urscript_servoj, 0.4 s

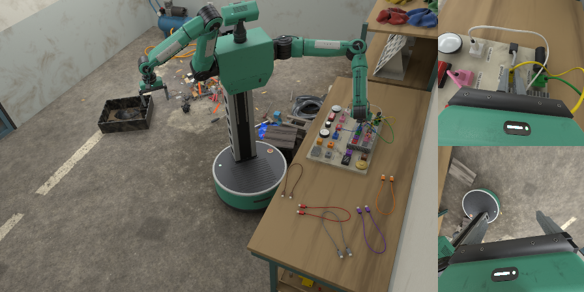R joints 153 -10 103 123 32 64 89, 261 -538 420, 0 0 -100, 0 -100 0, 110. L joints 88 64 -119 90 75 -103 165, 449 583 68, -51 50 -70, 70 71 0, 11. Torso joints 683. Base. Camera 1831 -517 1471, -72 12 -68, 28 95 -12
servoj([2.6681, -0.1798, 1.7904, 2.1538, 0.5613, 1.1206, 1.5502]) # right
rq_move(0) # right
servoj([1.5289, 1.1198, -2.0713, 1.5756, 1.3173, -1.7974, 2.8729]) # left
rq_move(230) # left
set_torso([0.683])
set_base([0.000, 0.000, 0.0000])

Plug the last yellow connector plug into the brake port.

servoj([2.6655, -0.1843, 1.7927, 2.1515, 0.5623, 1.1246, 1.5549]) # right
servoj([1.4955, 1.1005, -2.0729, 1.5469, 1.3143, -1.7649, 2.8707]) # left
rq_move(255) # left
set_base([0.000, 0.000, 0.0001])
